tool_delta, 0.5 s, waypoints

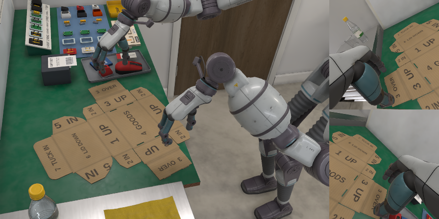R -153 794 1109, 0 100 -1, -82 0 -57, 79, tips 22 6 154, 30 106 155, 6 105 155. L 88 794 764, 0 100 0, 82 0 57, 69, tips 22 -9 153, 30 -97 155, 6 -98 155. Base. Camera 1731, 4 68 74, 100 -6 0

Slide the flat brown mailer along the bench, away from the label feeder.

R500500500500500500497t500502500i500500500m500500500 L500500500500500500490t500490500i500502500m500502500 B500500500
